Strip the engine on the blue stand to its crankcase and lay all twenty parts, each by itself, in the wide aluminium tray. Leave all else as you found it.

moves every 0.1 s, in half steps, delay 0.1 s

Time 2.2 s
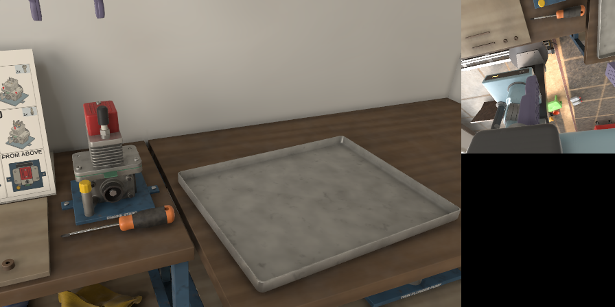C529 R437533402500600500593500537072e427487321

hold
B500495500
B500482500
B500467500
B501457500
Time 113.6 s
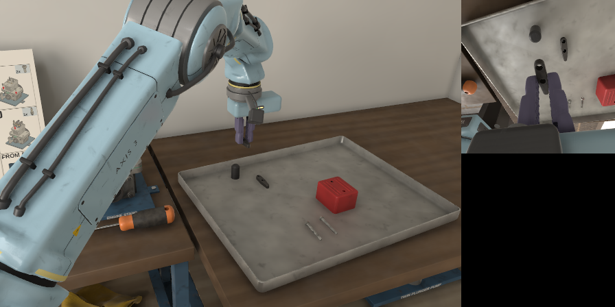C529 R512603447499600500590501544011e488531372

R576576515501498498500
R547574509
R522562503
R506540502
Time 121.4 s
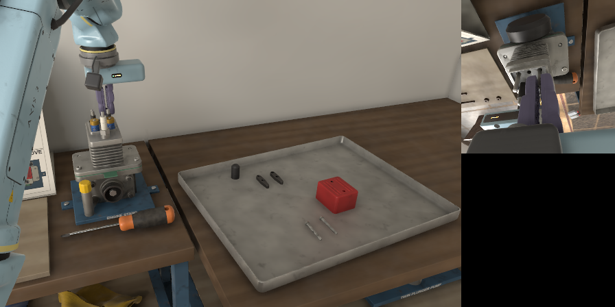C529 R443585440500600500593500537004e454508363

R500474500
R500450500
R500432500
R498424499
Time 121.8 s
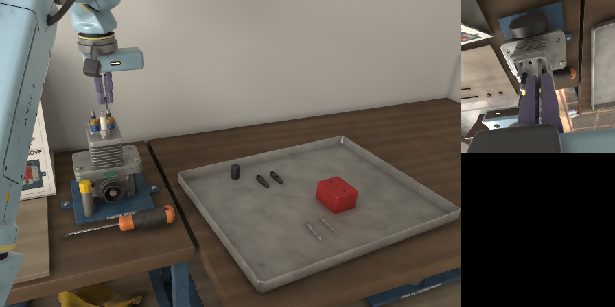C529 R443575440500600500593500537004e453505361

R500426500
R507444500
R521464498502500501500
R551488497505498503500
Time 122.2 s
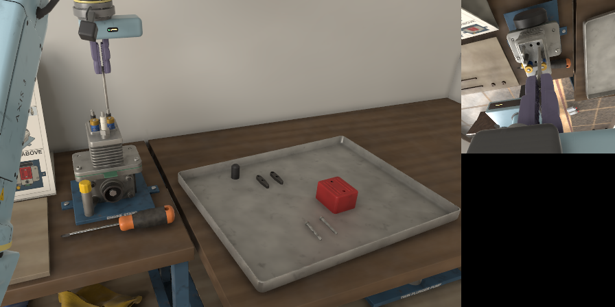C529 R444563440500600500593500538004e452504359

R582506495508498503500
R605524494511498505500
R613534492513498506500e565496475
R616538492515498506500
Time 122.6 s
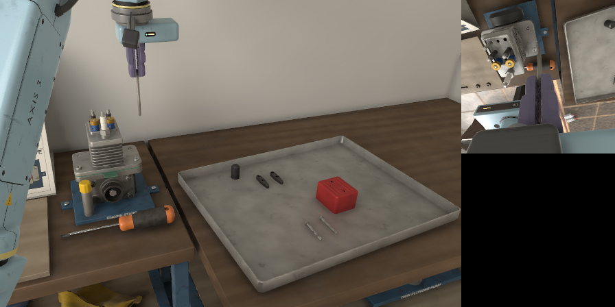C529 R462566439497600507592500539004e460502355

R616544492515496506500
R613546490515496506500
R613548490517498507500
R610550490517498507500
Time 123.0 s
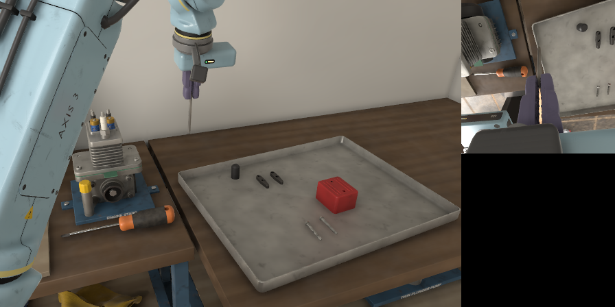C529 R487575437492598518591500541004e474503351

R610554490517496507500
R607558490517496507500
R605560487515498506500
R600564483513498506500
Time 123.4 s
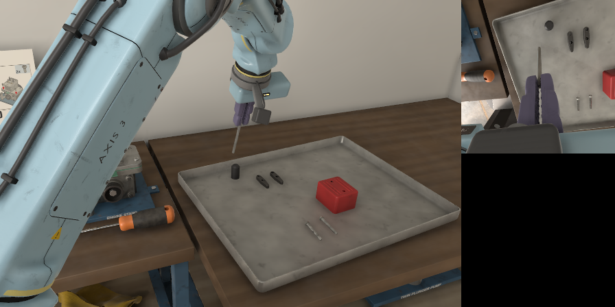C529 R511587435486594530590500544004e489509348

R592570482513498506500
R571574479509498504500
R549572479506498502500
R529556476498500499500
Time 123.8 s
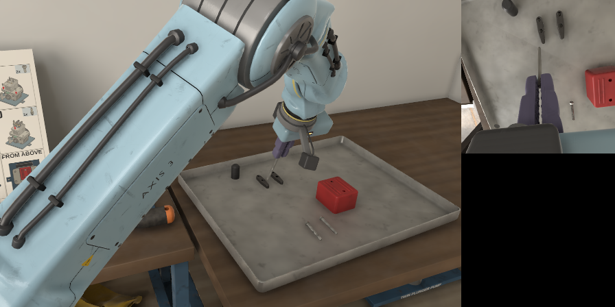C529 R528602431481591536589500545004e505519346

R520540468487500494500
R518538461476500488500
R521550456467500484500
R518562461464500482500
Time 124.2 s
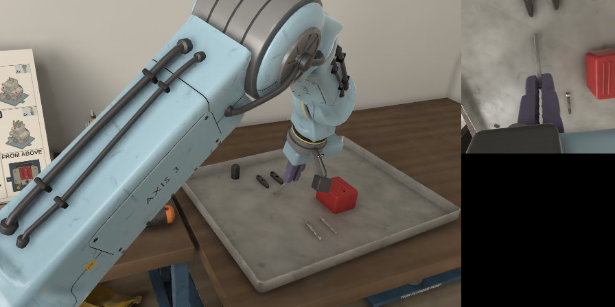C529 R534611423487595527589500545004e508522346

R514564470464500482500
R508550481470500486500
R504534491480500491500
R501522496487500494500
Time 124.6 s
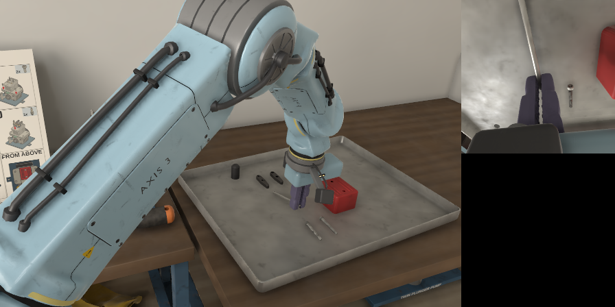C529 R536622418497600505589500545004e503526355

R500516497492500494500e498510513
hold
hold
hold
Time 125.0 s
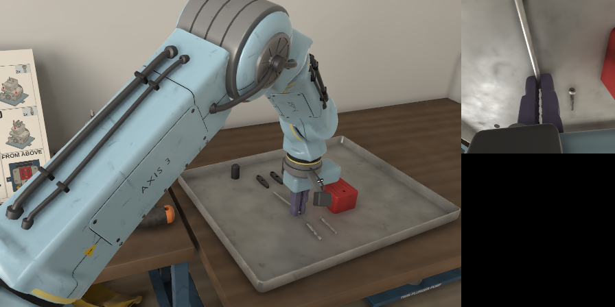C529 R537625417500600501589500545004e503528358

R500502500497500500507
hold
hold
hold
hold
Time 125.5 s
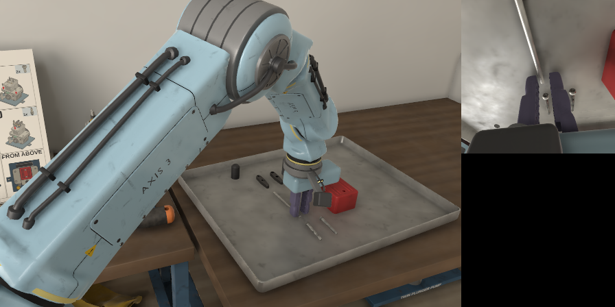C529 R537625417499600500589500545013e503528358

hold
R497488500
R490476500
R472460505500502500500
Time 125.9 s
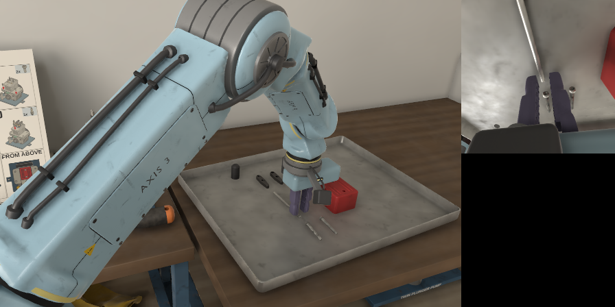C529 R536623417500600500589500545013e502528358

R451446510
R428436515
R413434519500502500500
R404436520
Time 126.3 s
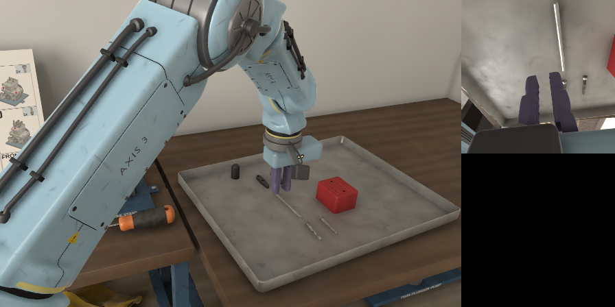C529 R524612420500600500590500544013e495520357

R403438519500502500500
R402440521500502500500
R399442521500504500500
R400446520
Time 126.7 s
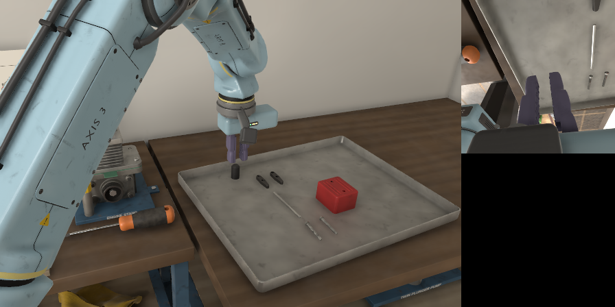C529 R503598424500600500590500543013e481510355

R400448520499502502500
R399448521499502502500
R398450523500504500500
R395452523
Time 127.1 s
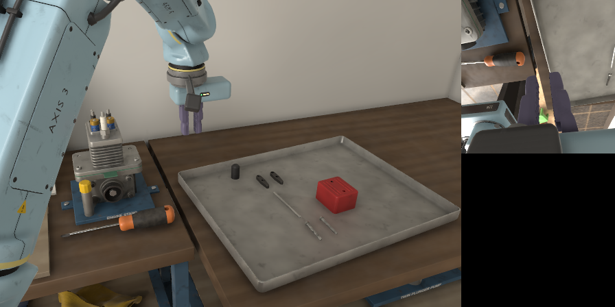C529 R481587428500600500591500541013e469504354

R393454522500502500500
R393460522499502502500
R392464521499502502500
R392472524498502499500
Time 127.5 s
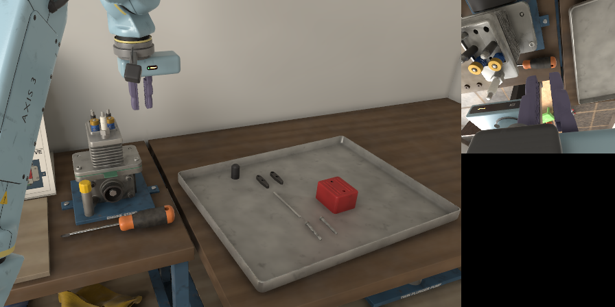C529 R458577433500600500592500539013e458501355

R396482522500502500500
R417504517500502500500
R446522511
R474540506e498514516
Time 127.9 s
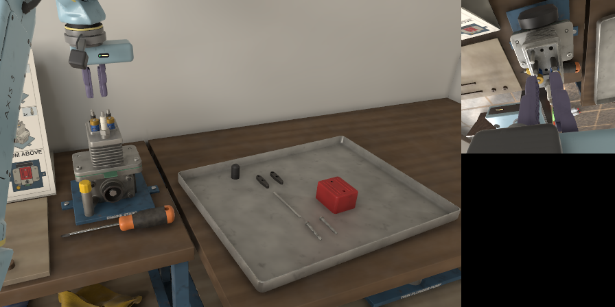C529 R437576437501600499593500537013e448504359

R490546503
R500540500
R500526500
R504512501
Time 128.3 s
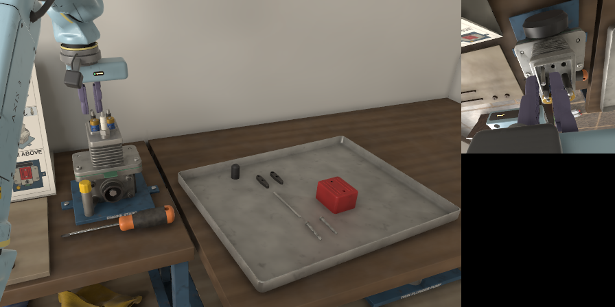C529 R436584438500600499593500537013e449506362

R506504502500500500493
hold
R502500501
hold
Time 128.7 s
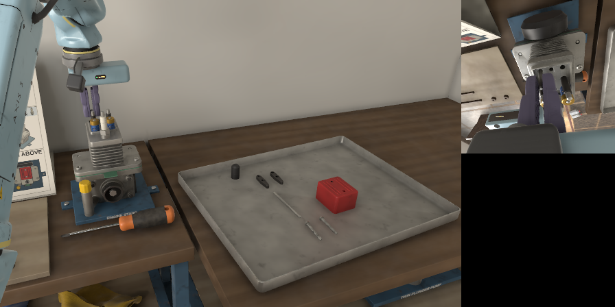C529 R436585438500600499593500537005e449506362

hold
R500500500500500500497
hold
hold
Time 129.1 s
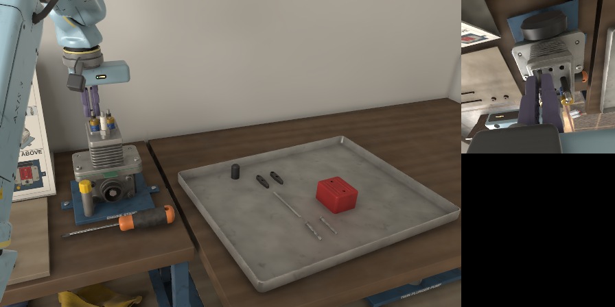C529 R436585438500600499593500537004e449506362

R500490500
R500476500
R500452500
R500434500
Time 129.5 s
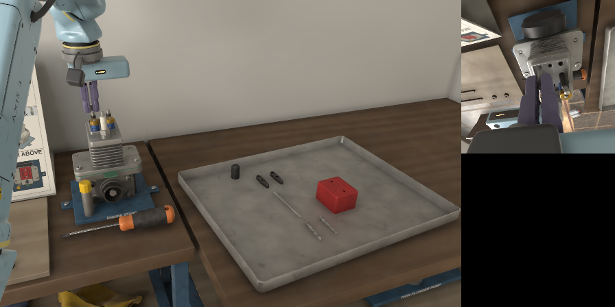C529 R436581438500600499593500537004e449506362

R500426500
R500428500500500500507
R503432500
R513440499502500501500
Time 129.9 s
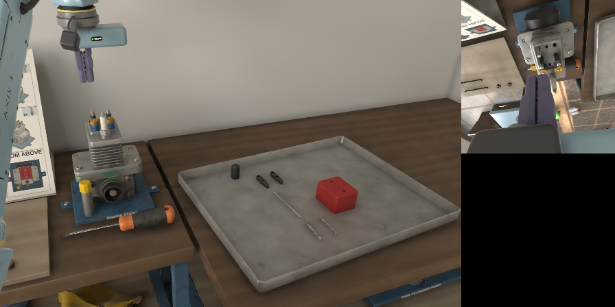C529 R437566438500600500593500537003e448503358

R528462503503500502500
R522484501
hold
R497500500
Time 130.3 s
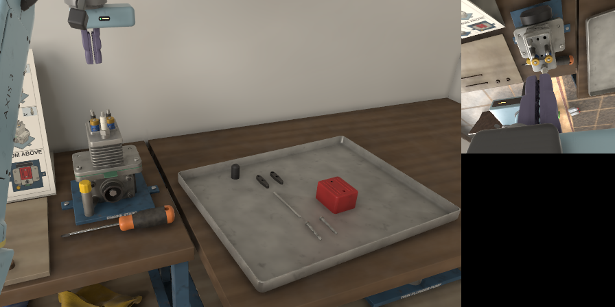C529 R441559438499600501593500537003e449502356

hold
hold
R496512499
R492530497500500500511
R485560497498500499500
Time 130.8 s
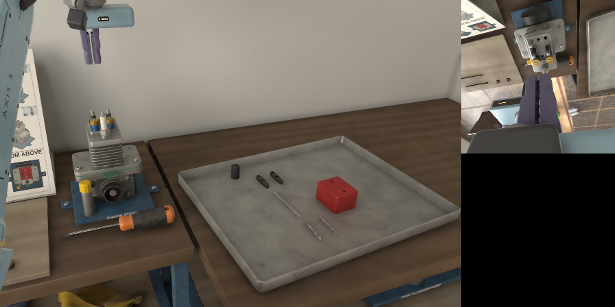C529 R440560438499600501593500537003e449502356

R478588497
R480594498
R490578497
R497554498500500500500
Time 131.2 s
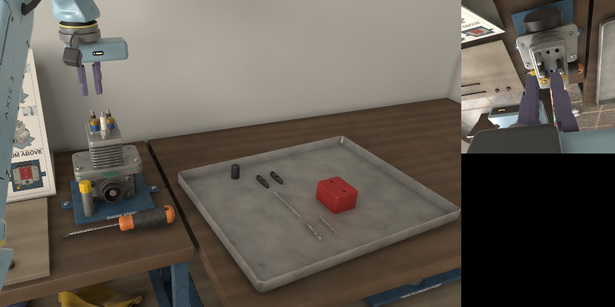C529 R436576437500600500593500537014e448504359

R498536499
R502520501
R504506501500500500493
R506500502
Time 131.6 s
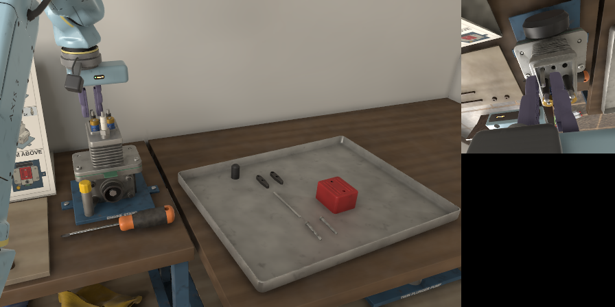C529 R436585437500600500593500537014e448505361

hold
R500500500500500500497
hold
hold
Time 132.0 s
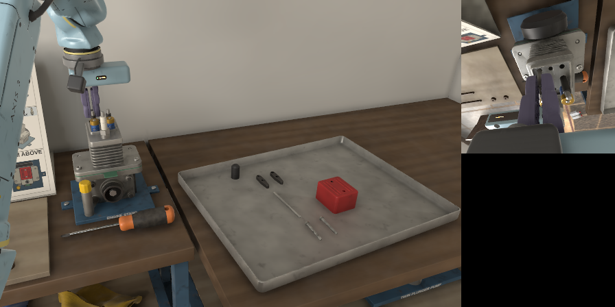C529 R437585437500600500593500537004e449505361

hold
hold
R499492502
R499482502
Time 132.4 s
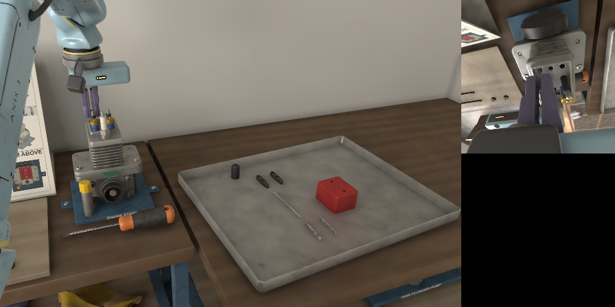C529 R437585437500600500593500537004e449505361

R500470500
R500462500
R500456500
R500456500
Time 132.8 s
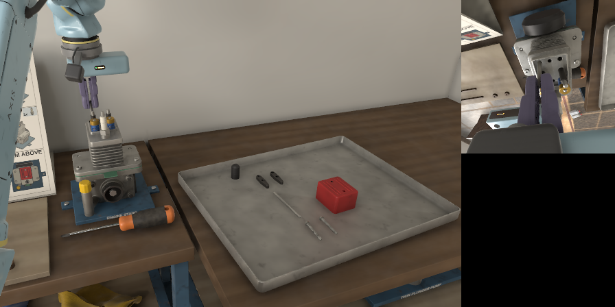C529 R437579438500600500593500537004e448504360

R500456500
R500458500
R500462500
R500470500
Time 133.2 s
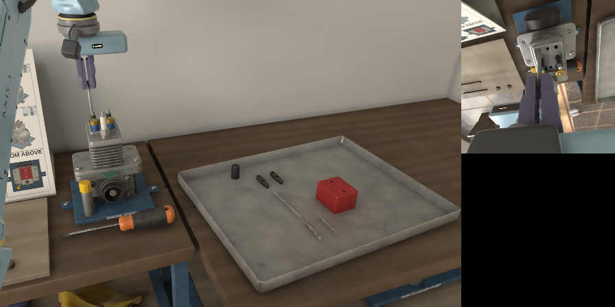C529 R436569437500600500593500537004e448503358

R500482500
hold
hold
hold
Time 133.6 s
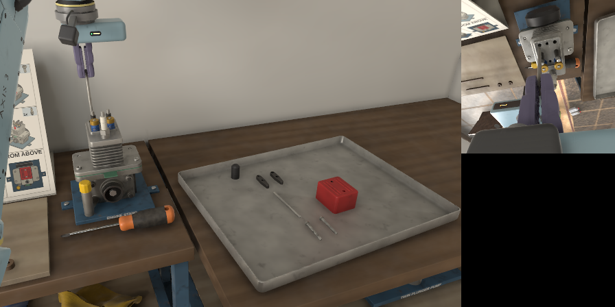C529 R436565438500600500593500537004e447502357

R503484500
R512468501
R538456505504500501500
R567456509506498502500
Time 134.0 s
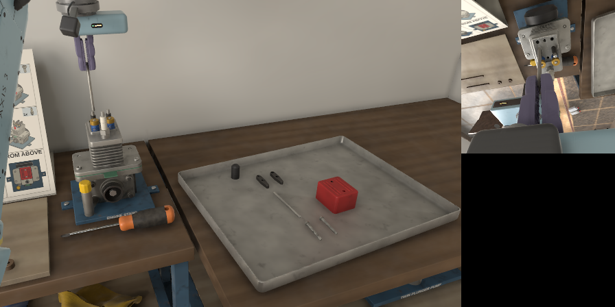C529 R438561438500600501593500537004e447502357

R596466510508498503500
R615484511509498504500
R622498511511498505500
R621508510511498505500
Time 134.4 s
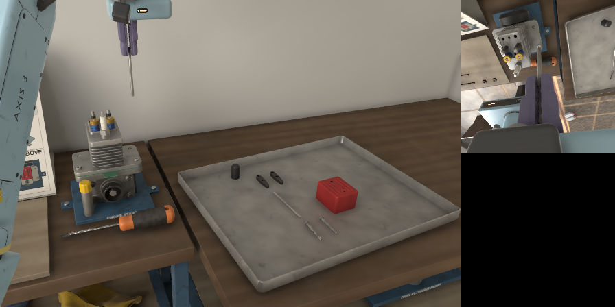C529 R463555440497600508592500539004e458502355

R619516509514498505500
R620524507514498505500e568514494
R619530506513498506500
R615536503513496506500
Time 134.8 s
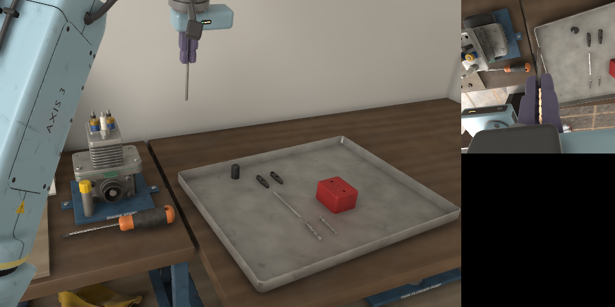C529 R486559442493598516592500540004e468504354

R612544501514496505500
R609550499514498505500
R606560497514498505500
R603568493513498506500
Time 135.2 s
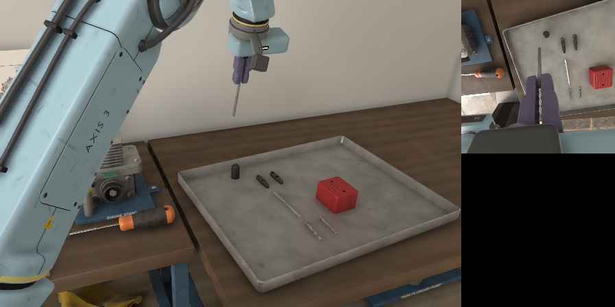C529 R513571442487596526590500543004e487512354

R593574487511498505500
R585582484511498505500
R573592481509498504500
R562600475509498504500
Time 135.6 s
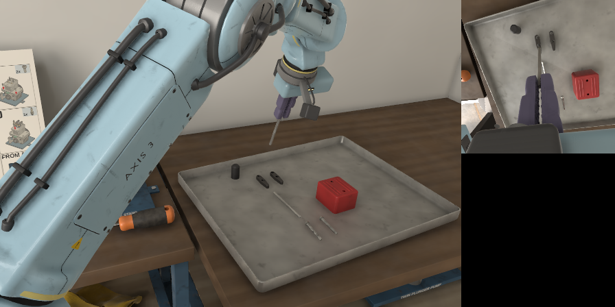C529 R530586439483593533590500544004e498518353

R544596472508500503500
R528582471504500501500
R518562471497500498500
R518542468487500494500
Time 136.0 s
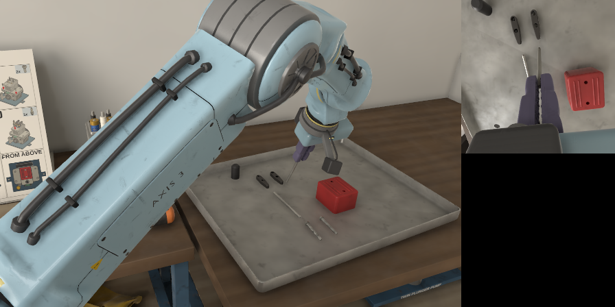C529 R538605433481591536589500545004e508526350

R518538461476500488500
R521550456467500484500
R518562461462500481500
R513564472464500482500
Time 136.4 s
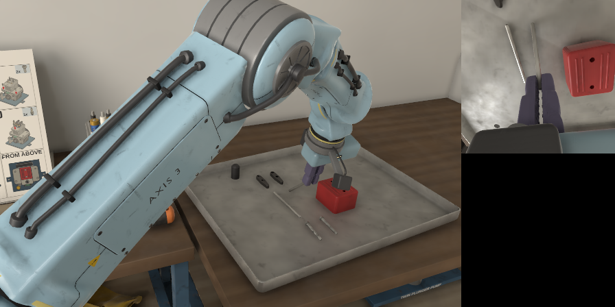C529 R543614425490598520589500545005e507527353

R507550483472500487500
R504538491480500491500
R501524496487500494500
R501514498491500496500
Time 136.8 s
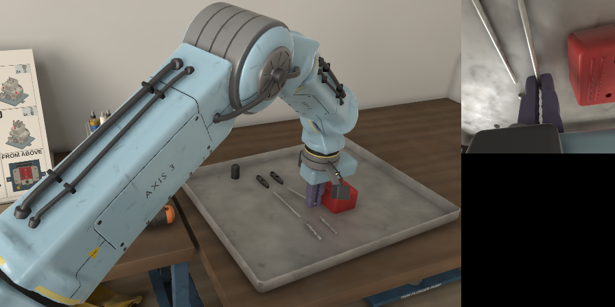C529 R545623421499600503589500545004e504532361

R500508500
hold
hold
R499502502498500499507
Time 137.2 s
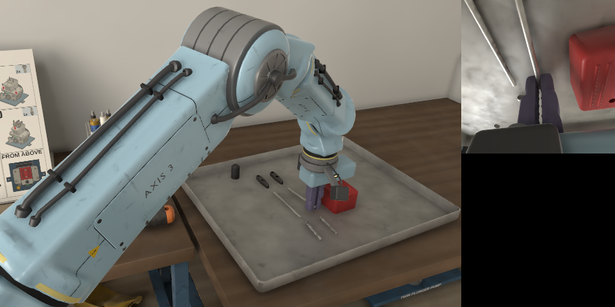C529 R545624421500600501589500545004e503534363

hold
hold
hold
hold
hold
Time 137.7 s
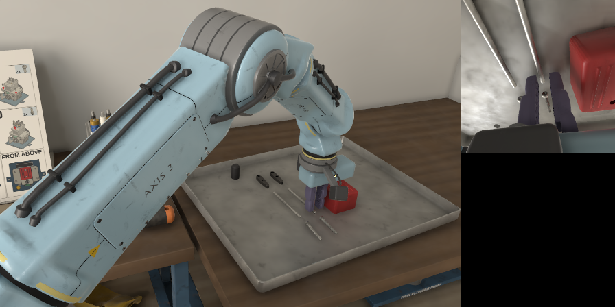C529 R545625421500600500589500545013e503534363

R497490498
R491476499
R473460500500496500500
R452448502500490500500
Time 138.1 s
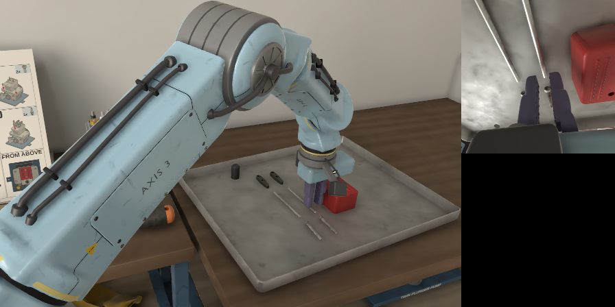C529 R543621421500600500589500545013e502532362

R428436505500486500500
R412434506500484500509
R405436506500482500500
R401438505499482502500
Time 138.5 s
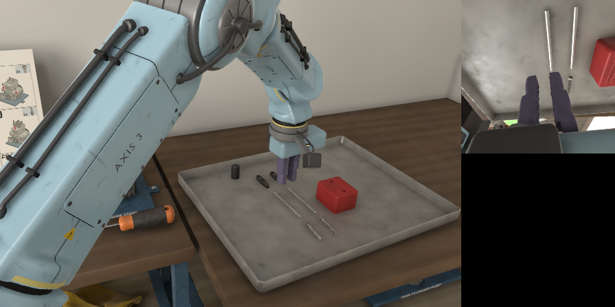C529 R527608422501600500584499554016e493520359

R398442506499480502500
R399446507500478500500
R398444506500476500500
R398446506499476502500e455464478
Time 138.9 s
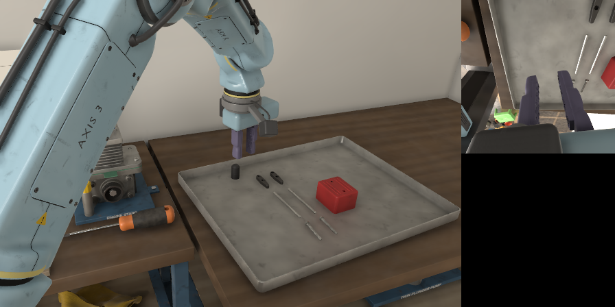C529 R505595423501600500574499567022e481509355

R395448506499478502500e458470480
R398452506500478500500
R392452507500478500500
R392456507500478500500
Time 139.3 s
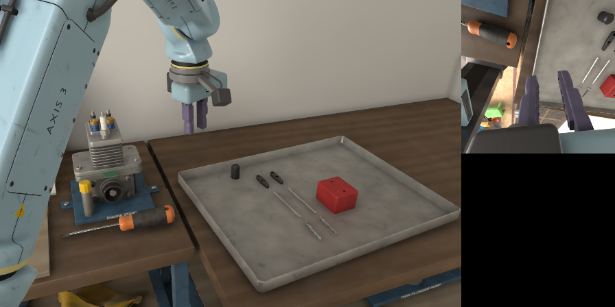C529 R483584424500600500562500579022e470502350

R392460507499478502500
R389462507499480502500
R389470507500482500500
R392478507500482500500
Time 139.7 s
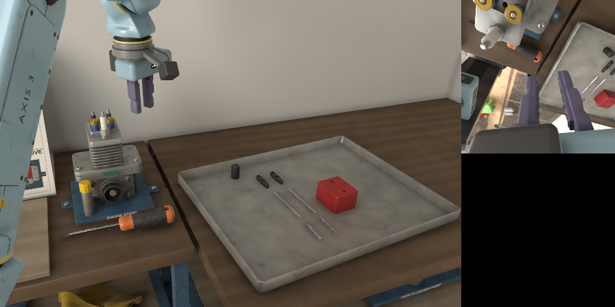C529 R456575426500600500547500588022e458498348

R408494506500486500500
R428512505500490500500
R459524503500494500500
R483528500
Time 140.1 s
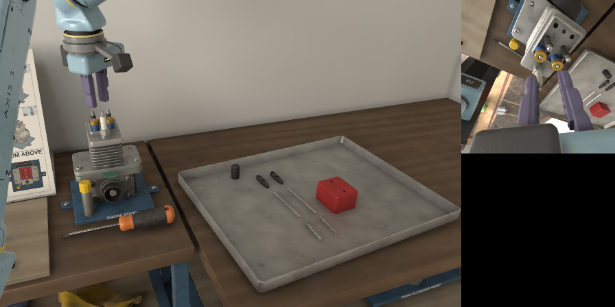C529 R441576427501600500540500592022e453498350

R497518500
hold
R500500500
hold
R500502500
R500514500499498502500
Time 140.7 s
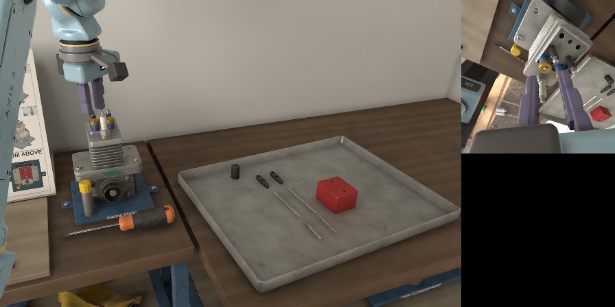C529 R440579427501600500540500592022e453499351

R500524500
R500528500
R501522498
R502512501
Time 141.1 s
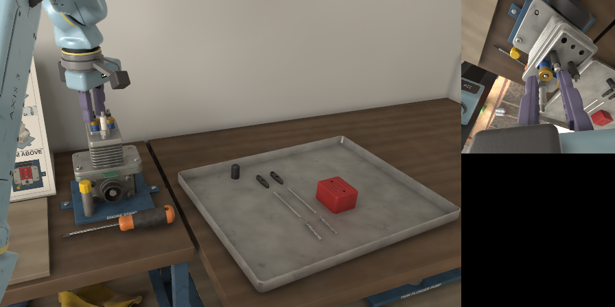C529 R440583427500600499539501592022e453500353

R502504504500500500478
hold
hold
hold
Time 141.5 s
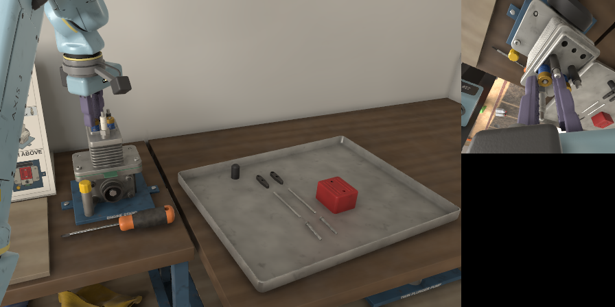C529 R440584427500600499539501592016e454500354

hold
R500500500
hold
hold
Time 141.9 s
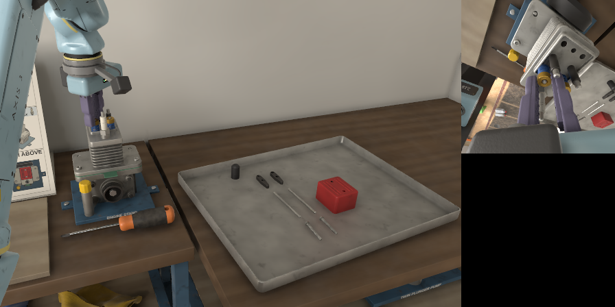C529 R440584427500600499539501592015e454500354

R500490500
R500476500
R503456500503502500500
R509454504500504500500
R529460511500510500500
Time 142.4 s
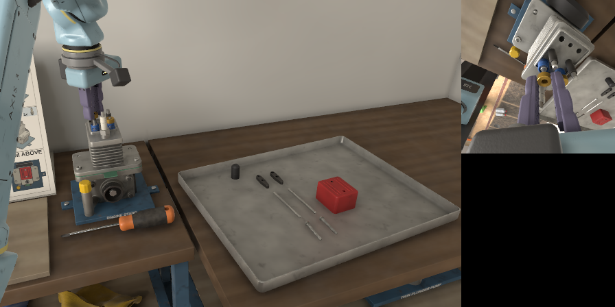C529 R440578427500600500540500592015e453499351

R550478519500514500500
R575506526500520500500
R591530535500528500500
R595552536500532500500
